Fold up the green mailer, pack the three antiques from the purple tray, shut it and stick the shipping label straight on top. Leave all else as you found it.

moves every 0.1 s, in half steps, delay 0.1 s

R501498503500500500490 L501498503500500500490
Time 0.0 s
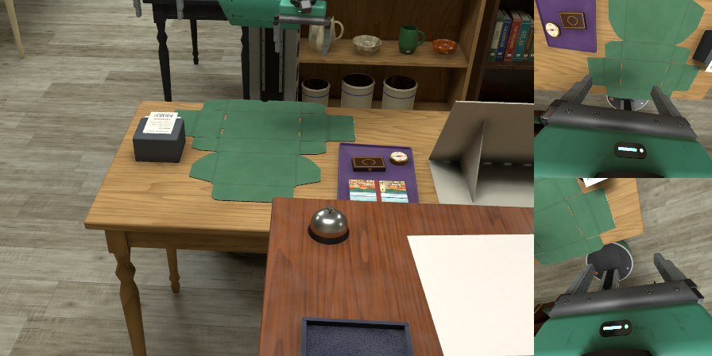C536 R424669678499600501401499516110e349627731 L521670624500600500401500517110e605628662

R513520501 L509518519
R531552499499498497486 L522550549499496502488
R545576498499496497500 L530572569500494504500
R549578498499494497490e514520460 L534576575500496504490
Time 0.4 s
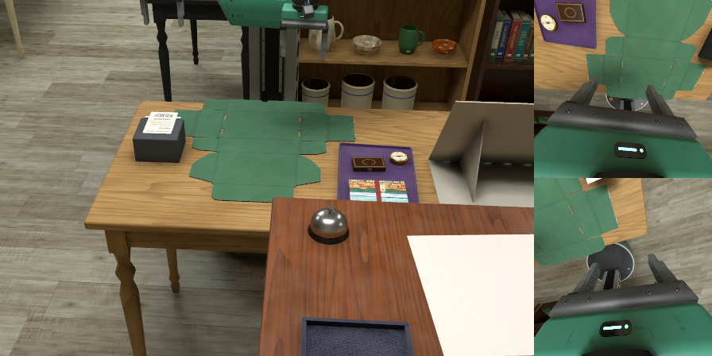C536 R428676678501600500401500515090e349628728 L524677630500600500401500515090e609631664

R549582498499494497500e518518455 L533578577501496503500
R547580497500496496490 L532576576501496503490
R547582499500496496500 L530576575500494504500
R545580498497496497490 L531576573500494504490e545534531
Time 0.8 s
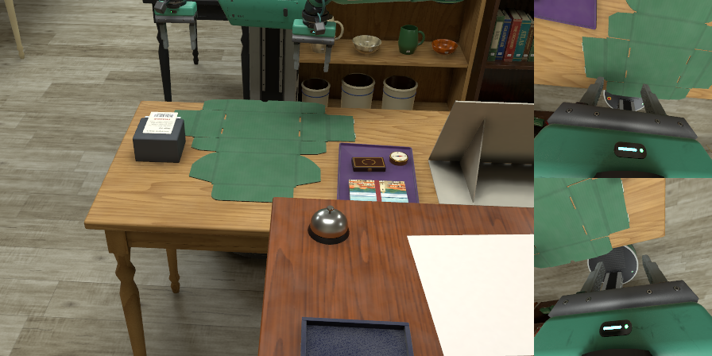C536 R438693677503600501401503511070e353633720 L530693646497600500401497512070e621639669

R547582497497496497500 L532578576503496503500e541530532
R547580497498496495490 L530574575501496503490
R545582498500494496500 L530576575501496503500
R545580498e530538452 L531576573500496504500
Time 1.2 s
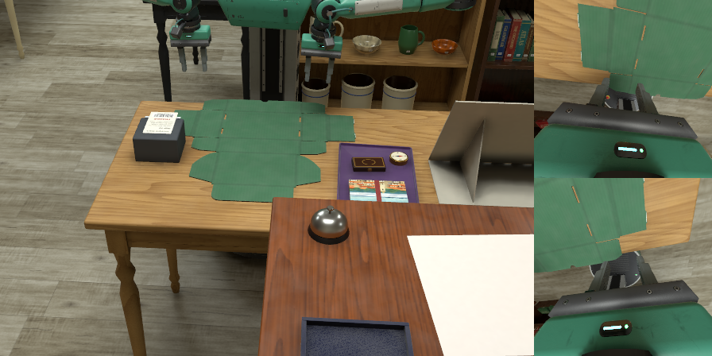C536 R448711676505600500400505508050e358640710 L537710661495600500400495508050e630646676

R533558500499498497500e527526464 L523556556501496503500
R518528499 L513526530
L501502507
hold
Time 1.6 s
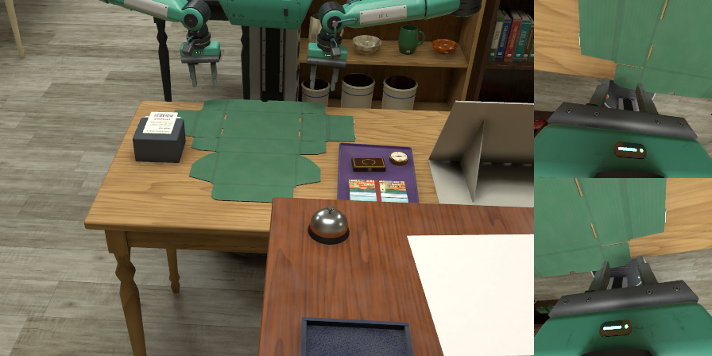C536 R454721676507600500400507506050e363646703 L541719670493600500400493506050e636651682

hold
hold
R501496503
R500496504
hold
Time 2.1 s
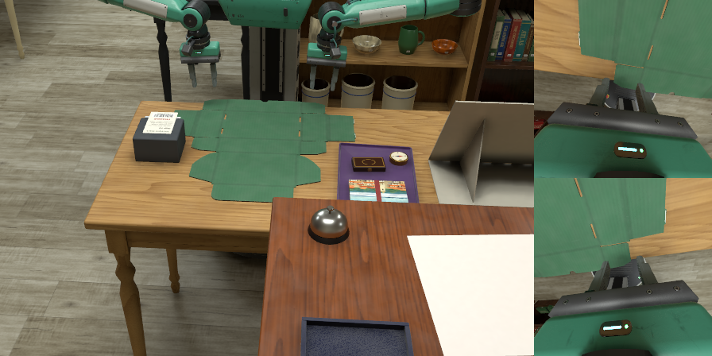C536 R454721676507600500400507506050e362646703 L541719670493600500400493506050e636651682

hold
R499498502
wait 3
R499530502 L499530502
R500562500 L499562502
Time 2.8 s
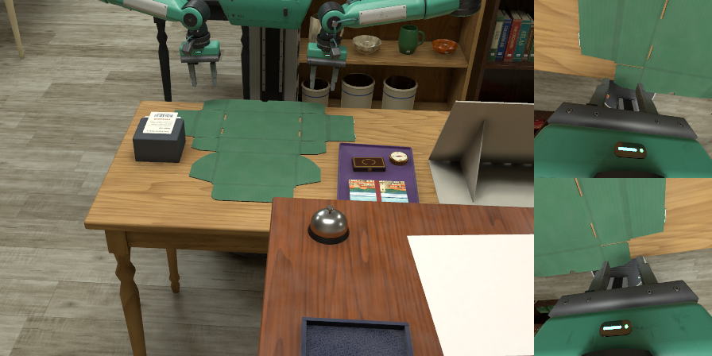C536 R453721676507600500400507506050e362646703 L540719670493600500400493506050e636651682

R502580501 L501580503
R502576501 L499578502
R501560503 L498562504
R501542503e508520493 L498544504
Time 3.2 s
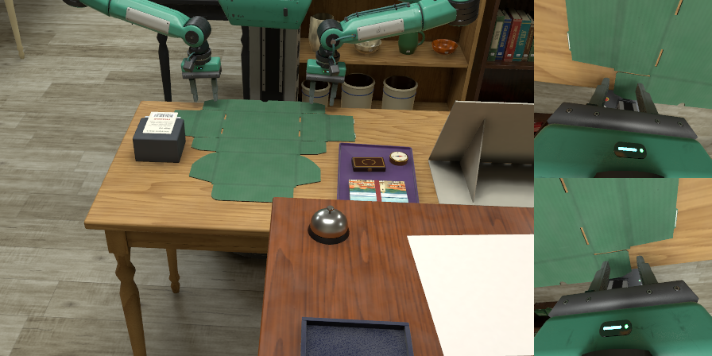C536 R454735676507600500400507507050e364654701 L540734670493600501400493506050e634658680

R499522502 L498522504
R499514502
hold
hold
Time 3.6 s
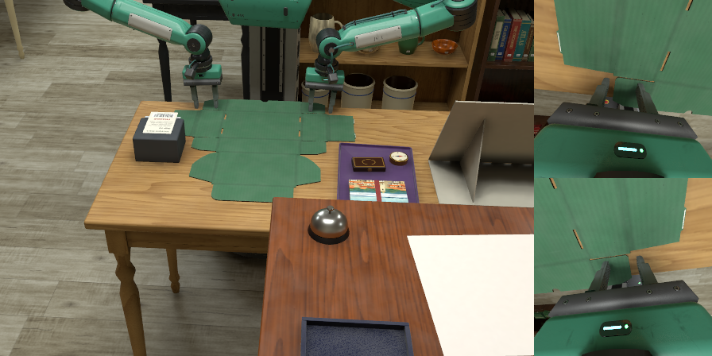C536 R454739676506600499400506506050e365656700 L540739670494600500400494506050e633661679

R508512501 L492508503
R515510500 L485506504
R522508501 L479506504
R528506502 L478504505
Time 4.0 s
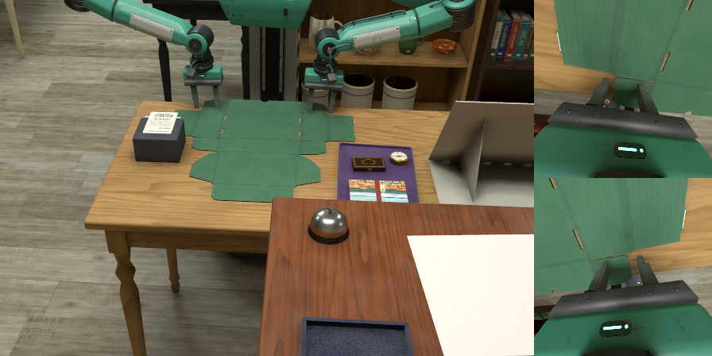C536 R454739676504600500400504506051e366656699 L539739670495600500400495506050e632661678

R532504508 L493504510e498498499
R534504513 L511502514
R537502519 L523502521
R542502523 L529502524
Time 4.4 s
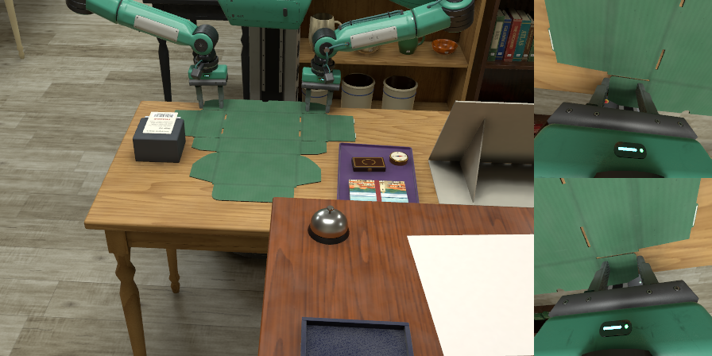C536 R458739676504600500400505506052e369656696 L538739671495600500400495506050e631661677

R542502523 L529502524
R538498522 L526498520
R531486514 L513486515
R524472506 L497472507
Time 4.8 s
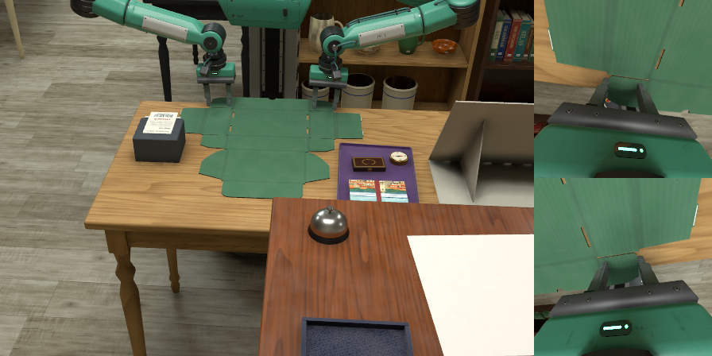C536 R464739680505600500400505506052e373658692 L544739675495600500400495506051e637660684

R519462502 L483462503
R522460501 L477460503
R526464501 L474462504
R523470502499498493500 L476470505500500509500
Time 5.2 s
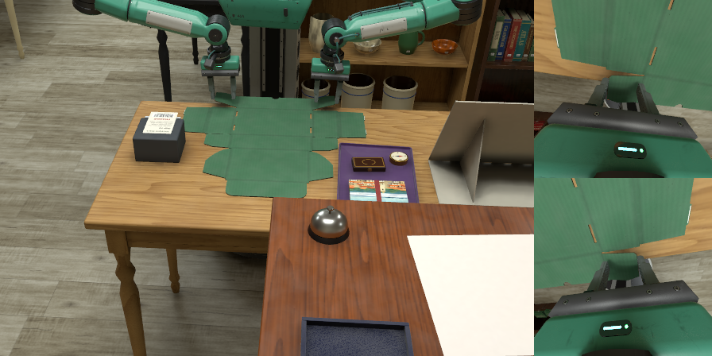C536 R467733681505600500400505506053e375654690 L545732675496600500400495506053e638658684

R497492503499498482500 L501492503501500518500
R470516504498500471500e425526569 L529516500502500529500
R465540504498500471500e426536572 L533540500502500529500
R478548505496500479500 L519548502500500520500
